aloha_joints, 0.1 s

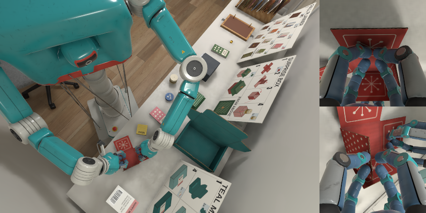R joints 45 6 -26 71 49 -87 -2, 502 -7 77, 0 48 -88, 75 58 31, 15, tips 0 -14 123, 13 0 123, 0 14 123, -14 0 123. L joints 68 33 -90 70 -74 42 83, 505 79 15, 2 -47 -88, 71 63 -32, 11, tips 0 10 121, 11 0 121, 0 -14 123, -14 0 123. Torso joints 505. Base. Camera 575 76 856, -29 21 -93, 41 91 8
[1.190, 0.574, -1.576, 1.224, -1.288, 0.726, 1.449, 0.09, 0.000, 0.010, 0.121, 0.011, 0.000, 0.121, 0.000, -0.014, 0.123, -0.014, 0.000, 0.123, 0.780, 0.107, -0.462, 1.239, 0.863, -1.522, -0.035, 0.12, 0.000, -0.014, 0.123, 0.013, 0.000, 0.123, 0.000, 0.014, 0.123, -0.014, 0.000, 0.123, 0.505, 0.000, 0.000, 0.000]

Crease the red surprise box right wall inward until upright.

[1.182, 0.564, -1.580, 1.211, -1.286, 0.727, 1.445, 0.13, 0.000, 0.016, 0.124, 0.016, 0.000, 0.124, 0.000, -0.014, 0.123, -0.015, 0.000, 0.124, 0.819, 0.134, -0.498, 1.320, 0.808, -1.645, 0.084, 0.12, 0.000, -0.014, 0.123, 0.014, 0.000, 0.123, 0.000, 0.015, 0.123, -0.016, 0.000, 0.123, 0.504, 0.000, 0.000, 0.000]
